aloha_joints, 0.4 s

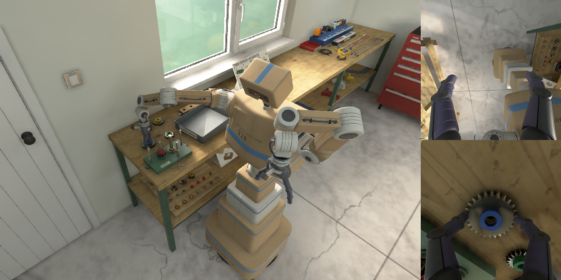R joints 106 28 125 67 55 27 -57, 354 -616 17, 0 0 -100, -68 -74 0, 83, tips 0 -50 146, 0 49 147. L joints 165 24 -133 98 -84 61 -129, 329 281 366, 0 0 -100, 0 -100 0, 126, tips 0 75 146, 0 -74 147. Torso joints 452. Base. Camera 921 572 1151, -51 -55 -66, -73 68 0
[2.874, 0.411, -2.324, 1.713, -1.462, 1.069, -2.244, 1.00, 0.000, 0.075, 0.146, 0.000, -0.074, 0.147, 1.844, 0.492, 2.185, 1.162, 0.961, 0.464, -0.991, 0.66, 0.000, -0.050, 0.146, 0.000, 0.049, 0.147, 0.452, 0.000, 0.000, 0.000]

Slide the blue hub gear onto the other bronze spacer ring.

[2.878, 0.414, -2.328, 1.713, -1.465, 1.070, -2.250, 1.00, 0.000, 0.075, 0.146, 0.000, -0.074, 0.147, 2.014, 0.362, 2.065, 1.432, 0.981, 0.456, -1.094, 0.54, 0.000, -0.010, 0.138, 0.000, -0.009, 0.127, 0.451, 0.000, 0.000, 0.000]
